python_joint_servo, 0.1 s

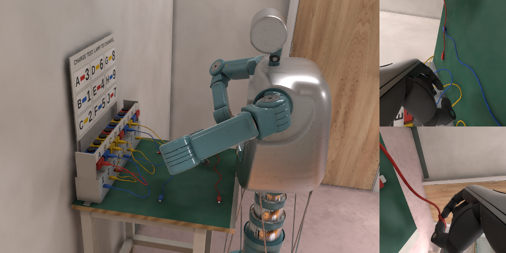R joints 76 46 -125 135 75 -107 172, 146 -306 36, -57 -8 -82, 14 -99 0, 4, tips 18 34 106, 19 60 107, 7 45 63. L joints 79 35 -112 127 3 -59 31, 423 47 77, 63 14 -77, -21 98 0, 10, tips 17 -29 107, 18 -65 108, 6 -44 74. Torso joints 317. Base. Camera 155 1277 847, 13 -89 -43, -98 -17 5
right.servo_j([1.334, 0.797, -2.177, 2.358, 1.303, -1.866, 3.001])
right.gripper.move(0.004)
right.move_thumb(0.018, 0.034, 0.106)
right.move_index(0.019, 0.060, 0.107)
right.move_middle(0.007, 0.045, 0.063)
left.servo_j([1.380, 0.604, -1.960, 2.211, 0.052, -1.023, 0.547])
left.gripper.move(0.010)
left.move_thumb(0.017, -0.029, 0.107)
left.move_index(0.018, -0.065, 0.108)
left.move_middle(0.006, -0.044, 0.074)
torso.move(0.317)
base.move(0.000, 0.000, 0.000)

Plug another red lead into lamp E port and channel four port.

right.servo_j([1.228, 0.891, -2.143, 2.414, 1.196, -1.923, 3.005])
right.gripper.move(0.000)
right.move_thumb(0.019, 0.042, 0.101)
right.move_index(0.019, 0.052, 0.103)
left.servo_j([1.377, 0.602, -1.961, 2.207, 0.049, -1.021, 0.548])
left.move_thumb(0.017, -0.030, 0.107)
left.move_index(0.017, -0.065, 0.109)
torso.move(0.318)
